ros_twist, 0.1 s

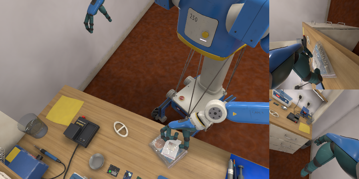R 432 -367 247, 0 0 -100, 100 0 0, 96, tips 15 -12 123, 21 106 124, 4 106 125. L 534 258 34, 64 30 -71, -41 91 0, 31, tips 15 -16 108, 16 -79 108, 6 -45 62. Base. Camera 718 428 769, -26 -54 -80, -79 60 -15

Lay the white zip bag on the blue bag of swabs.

right_twist: {linear: {x: 0.000, y: 0.000, z: 0.000}, angular: {x: 0.00, y: 0.00, z: 0.00}}
right_gripper: {position: 0.096}
right_thumb: {thumb_x: 0.000, thumb_y: 0.000, thumb_z: 0.000}
right_index: {index_x: 0.000, index_y: 0.000, index_z: 0.000}
right_middle: {middle_x: 0.000, middle_y: 0.000, middle_z: 0.000}
left_twist: {linear: {x: 0.019, y: -0.041, z: -0.041}, angular: {x: 0.00, y: 0.00, z: 0.00}}
left_gripper: {position: 0.015}
left_thumb: {thumb_x: 0.000, thumb_y: 0.000, thumb_z: 0.000}
left_index: {index_x: 0.000, index_y: 0.000, index_z: 0.000}
left_middle: {middle_x: 0.000, middle_y: 0.000, middle_z: 0.000}
cmd_vel: {linear: {x: 0.000, y: 0.000}, angular: {z: 0.00}}
